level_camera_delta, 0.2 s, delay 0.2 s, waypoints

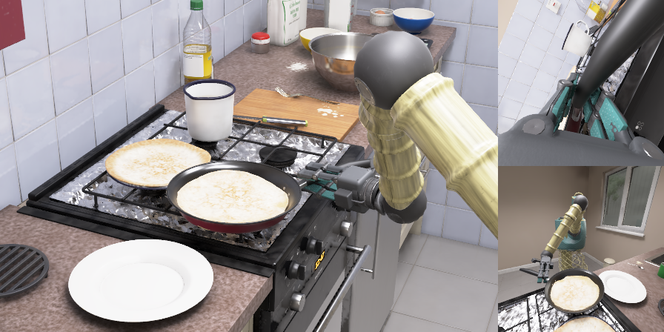R 144 821 1586, -75 12 66, 22 97 8, 22. Camera 904, 0 45 89, 100 -1 0

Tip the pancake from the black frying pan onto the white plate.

R500487502499499501478
